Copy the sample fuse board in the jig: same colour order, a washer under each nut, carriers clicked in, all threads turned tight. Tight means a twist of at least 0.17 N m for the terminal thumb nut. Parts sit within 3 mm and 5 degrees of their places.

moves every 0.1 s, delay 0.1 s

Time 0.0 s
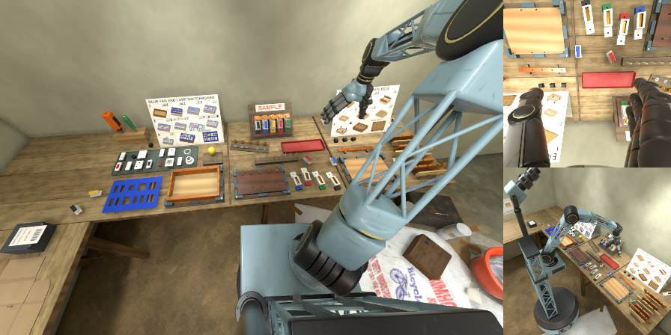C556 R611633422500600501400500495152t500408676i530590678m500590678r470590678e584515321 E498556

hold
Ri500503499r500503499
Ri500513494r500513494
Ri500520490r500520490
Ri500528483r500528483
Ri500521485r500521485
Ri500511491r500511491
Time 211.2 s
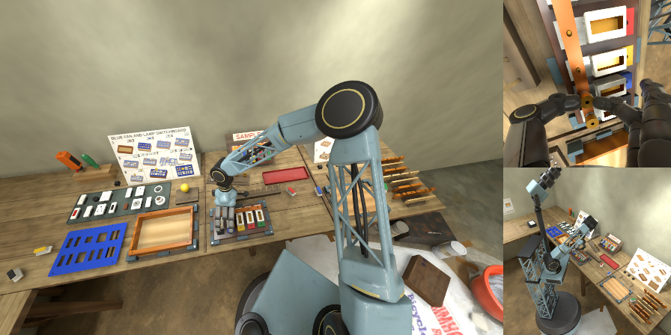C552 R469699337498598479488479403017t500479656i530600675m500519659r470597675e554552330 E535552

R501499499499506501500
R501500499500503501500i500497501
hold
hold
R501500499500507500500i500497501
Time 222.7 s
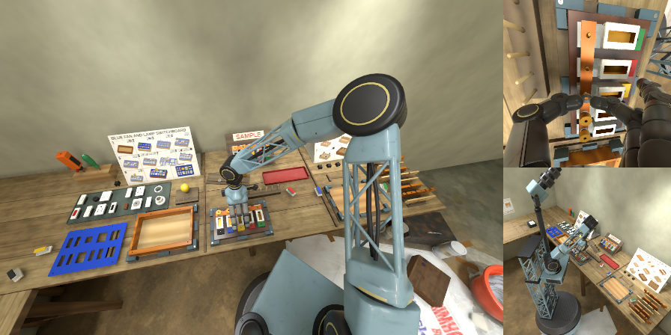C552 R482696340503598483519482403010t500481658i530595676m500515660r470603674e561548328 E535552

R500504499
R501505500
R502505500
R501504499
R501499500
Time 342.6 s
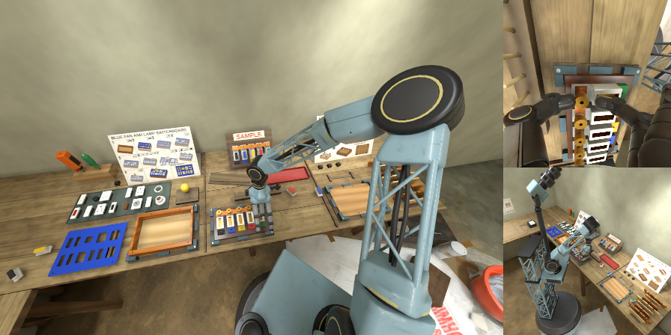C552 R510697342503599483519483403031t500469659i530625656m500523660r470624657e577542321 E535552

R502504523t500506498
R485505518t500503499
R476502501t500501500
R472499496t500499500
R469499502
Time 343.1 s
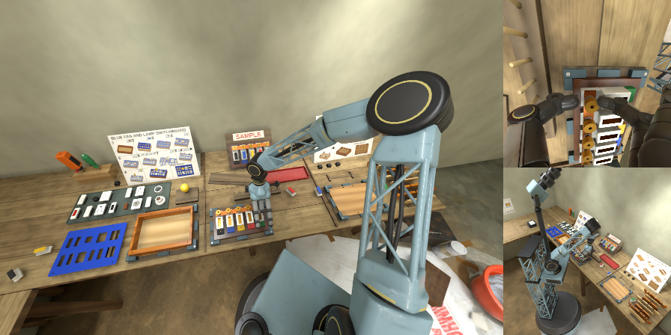C552 R504698347503598483519483403029t500475658i530625656m500528662r470624657e575546326 E535552

R480500505m500495498
Rm500496498
Rm500499499
R501500499
R500500498m500501500
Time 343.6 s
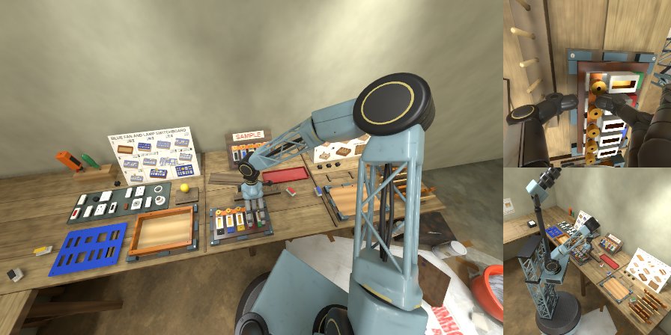C552 R499698348503599483519483403025t500474658i530625656m500523660r470624657e572547327 E535552

R503498485
R507496472
R516497480
R524499498
R531500503
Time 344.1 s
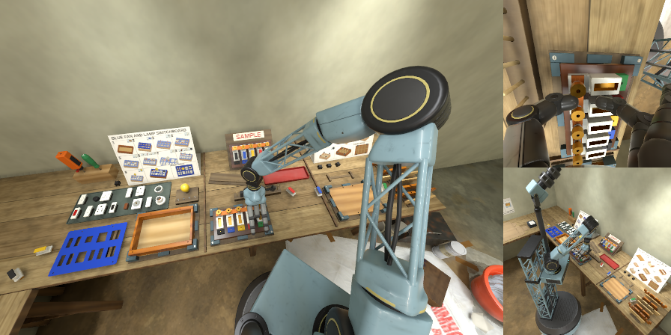C552 R504697342503599484519484403028t500472658i530625656m500524660r470624657e575543323 E535552

R534501499t500503500
R523502507t500506499
R504504522t500507498
R486504519t500503499
R476502503t500501500
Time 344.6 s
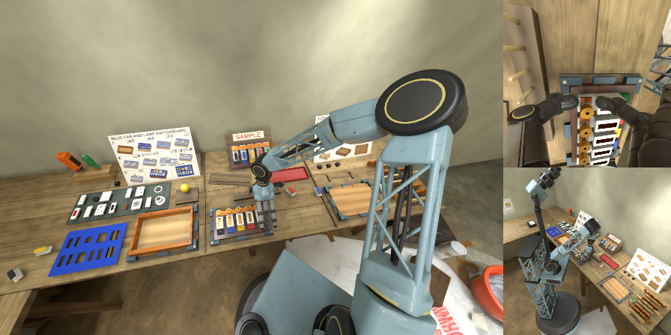C552 R510698348503598483519482403025t500475658i530625656m500524660r470624657e580545323 E535552

R472499496t500499500
R470499501
R483501496m500495499
R501501485498500500500m500496499
R516499487497500500500m500499500
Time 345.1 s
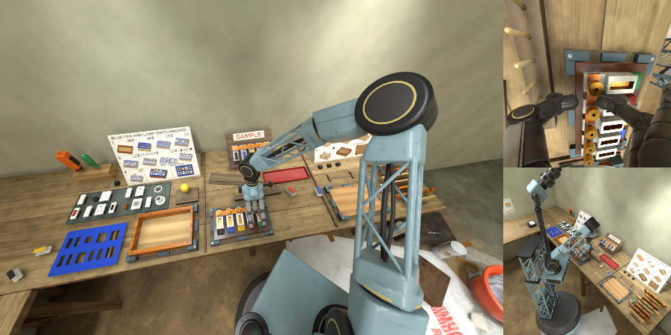C552 R501699345503598482519482403026t500474658i530625656m500524660r470624657e573547326 E535552

R520500499496500500500
R514502504497495500500
R506501502499490499500
R501500499500487500500
R500500499500487500500
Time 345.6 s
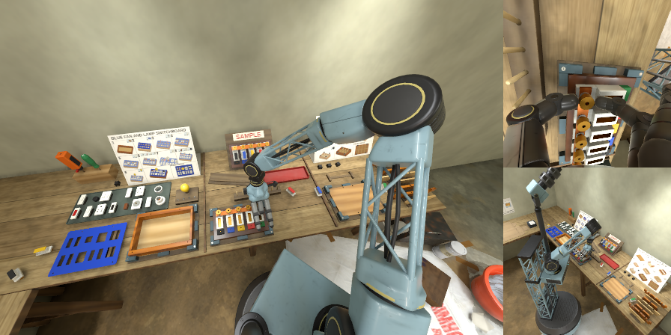C552 R507699344506598479531478407026t500474658i530625656m500523660r470624657e577548327 E535552

R502500500500487500500
R501500499500487500500
R501500499500492500500
hold
hold
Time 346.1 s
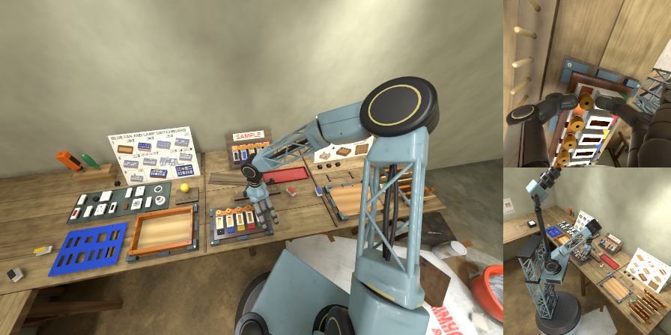C552 R507699344510598480546478414026t500474658i530625656m500523660r470624657e577549328 E535552

Rt500501500m500499500
Rt500505500m500495500
Rt500508500
Rt500499500m500495500
Rt500504498i500497502m500492496r500498502
Rt500510494i500493506m500482490r500493505
Rt500516491i500493506m500475484r500493506
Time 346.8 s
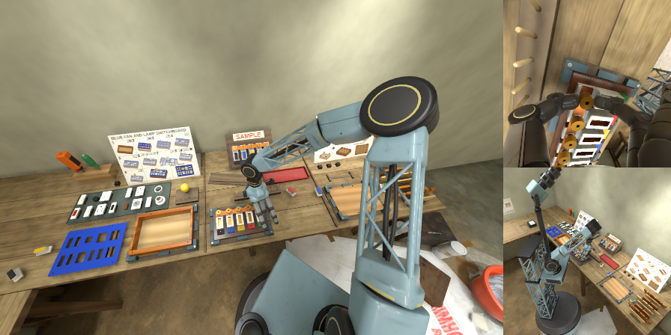C552 R507699344510598480546478414021t500475658i530624657m500520661r470624657e577549328 E535552

R500500500500507500500i500492506m500476485r500492506
R500499499500514500500t500517492i500492506m500475485r500492506
R501499500500517500500i500492506r500492506
R501499500500518500500t500516492i500492505r500492505
R501499499500519500500i500492505r500492505
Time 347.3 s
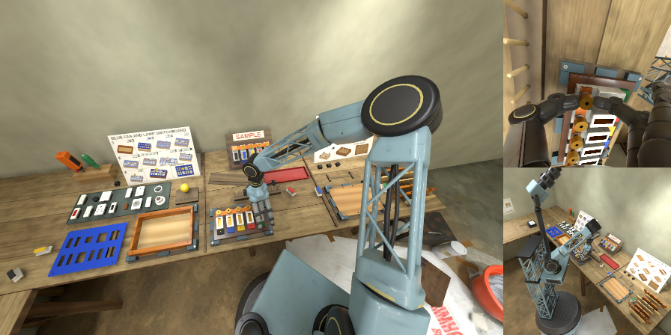C552 R507699344506598479528478406018t500478657i530611667m500519659r470611668e577548326 E535552

R500499499499519500500i500492505r500492505
R500499499499518500500i500492505r500492505
R501499499500518500500i500492504r500493504
R501499499500518500500
R501499499500517500500i500495502
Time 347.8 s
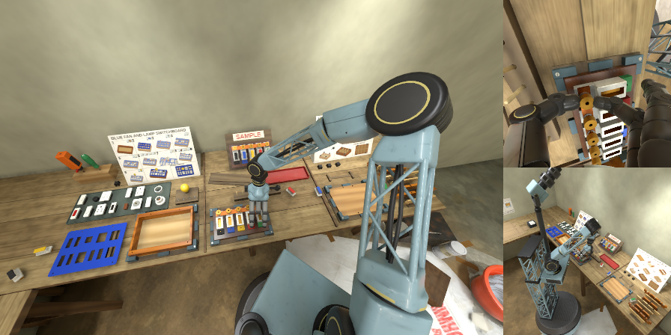C552 R506699344499598478498478402018t500478657i530600674m500519660r470600674e578546325 E535552

R501499499499512500500
R500499499499506500500
hold
hold
R501499499500507500500
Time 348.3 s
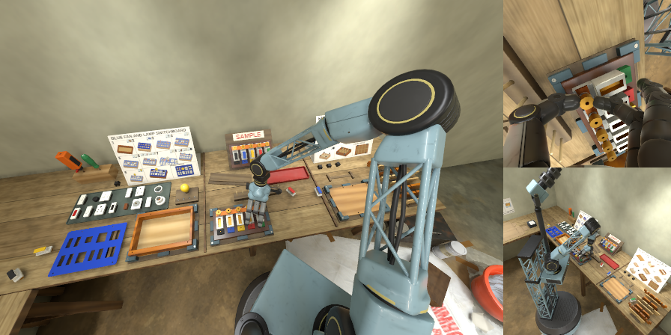C552 R506699344495597478480477405018t500478657i530596676m500519660r470598675e578545324 E535552

R501499499500513500500e495495497
R501499499500515500500
R501499499500515500500
R501499499500516500500
R501499499500516500500
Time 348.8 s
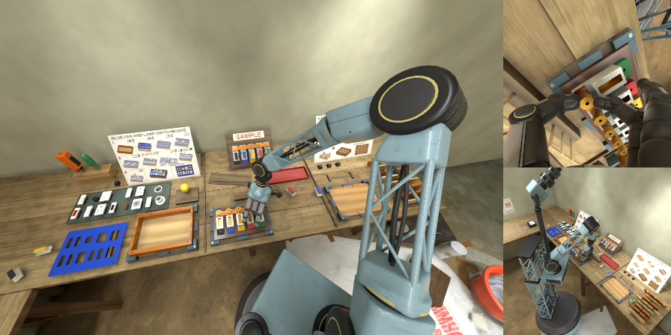C552 R506699344491598480461478411018t500478657i530596676m500519660r470598675e577542321 E535552

R501499499500515501500
R501499499500514501500
R501499499499510500500
R501499499499506500500
hold
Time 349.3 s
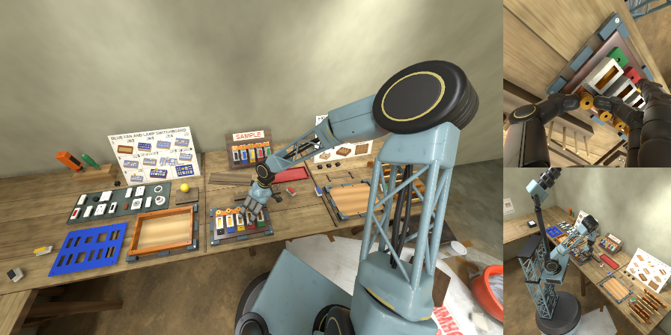C552 R506699345486597483440478423018t500478657i530596676m500519660r470598675e576539320 E535552

R501499499
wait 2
Rt500508496m500486493
Rt500499500m500499500
Rm500499500
Rm500500499
Rt500500499m500500499
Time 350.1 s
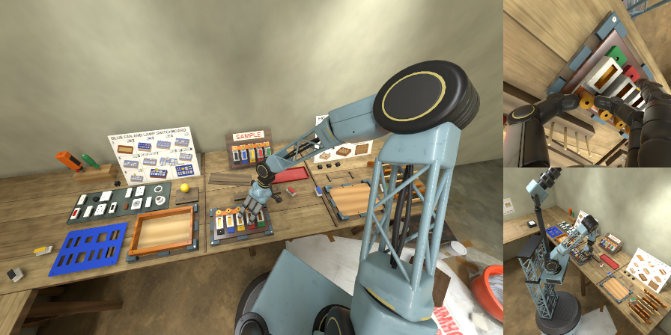C552 R506699345485597482439477424022t500475658i530596676m500521661r470598675e576539319 E535552

Rt500499499m500501499
Rt500498500m500502500
Rt500498500
R501500499500496500500t500498500m500501500
R501500500500490500500t500499500
R500500500501485500500t500501500i500513493m500501499r500512493
R500500500501483500500t500501501i500520489r500516490
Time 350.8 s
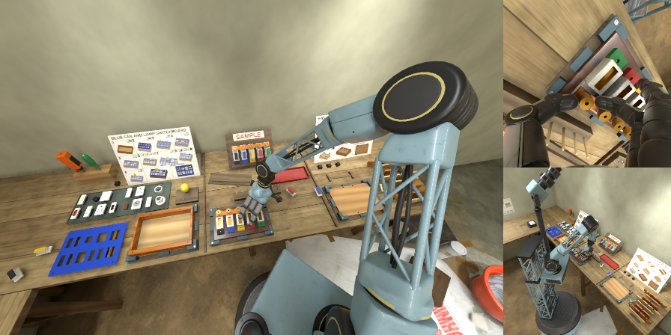C552 R506699345487597481446477419027t500473657i530596676m500523661r470599675e577541320 E535552

R501500499500483500500i500520488r500516490
R501500499500484500500i500515489r500514490
R501500500500484500500i500510492r500511491
R500500500500484500500i500507494
R501500500500483500500r500504496
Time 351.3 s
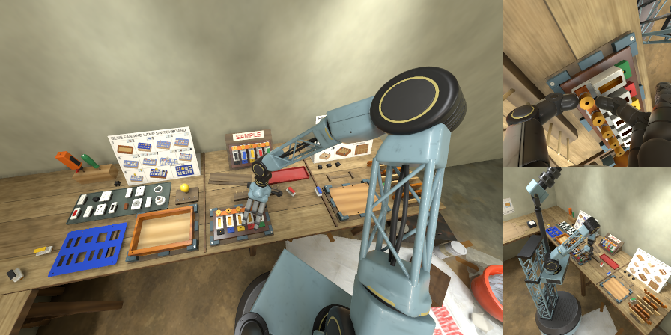C552 R506699345494597479474478406026t500474658i530622659m500524660r470621661e578544323 E535552

R500500499500483500500i500502498r500505496
R500500499500484500500
R501500499500484500500
R501500499500484500500
R501500500500484500500
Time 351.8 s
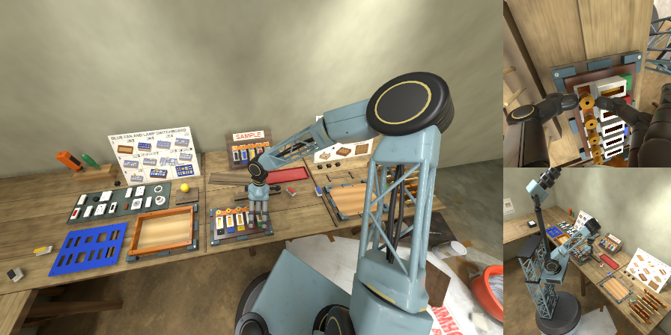C552 R506699344500597477504477403026t500474658i530625657m500524660r470625657e578547325 E535552

R500500500500487500500
hold
R501500499501496500500
R501500499501492500500
R501500499500488500500
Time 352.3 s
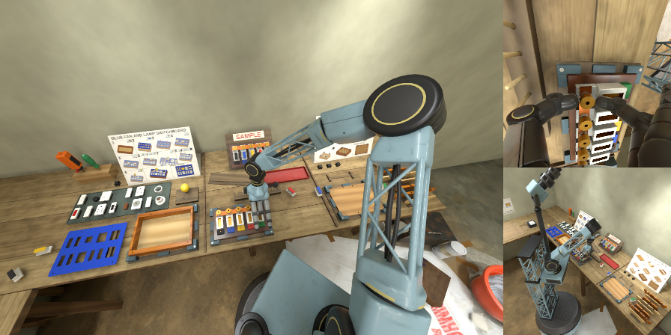C552 R507699344504598478522478405026t500474658i530625657m500524660r470625657e577548326 E535552

R500500500500487500500
R501500500500487500500
R501500499500487500500
R501500499500490500500
hold
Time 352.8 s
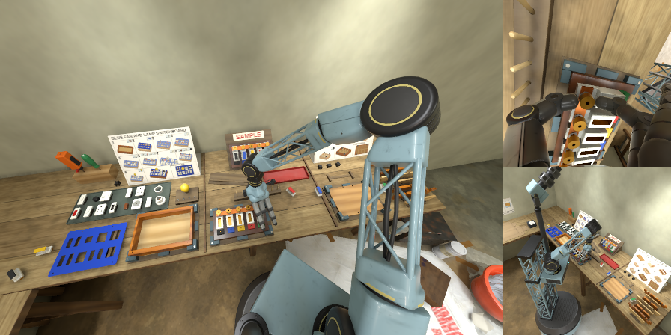C552 R507699344509597480544478413026t500474658i530625657m500524660r470625657e577550328 E535552

hold
Rt500502500m500499500
Rt500505500m500495500
Rt500508500m500492500
Rt500504500m500495500
Rt500501498i500499501m500496498r500499501
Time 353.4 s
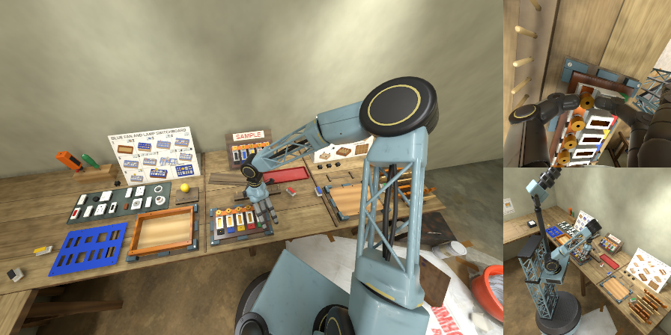C552 R507699345510598480546478414020t500478659i530625657m500521661r470625657e577549328 E535552

Rt500507495i500494505m500486492r500495504
Rt500513492i500493506m500478486r500493506
Rt500515491i500492506m500476485r500493506
R501499500500501500500t500516492i500492506m500475486r500492506
R501499500500508500500i500492506r500492506
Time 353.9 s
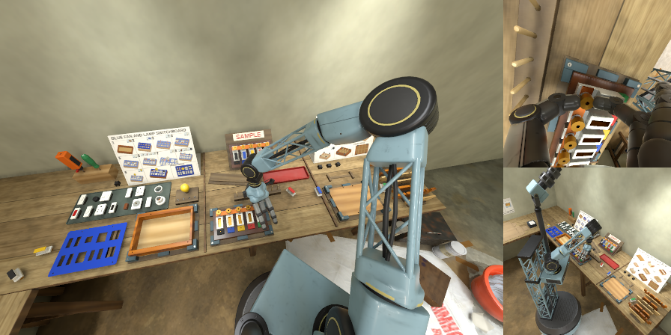C552 R507699344510598480545478414017t500478657i530616664m500519659r470617664e577550328 E535552

R501499500500515500500i500492505r500492506
R501499500500518500500i500492505m500475485r500492505
R501499499500518500500i500492505r500492505
R501499499500518500500i500492505r500493504
R501499499499519500500i500492505r500493504
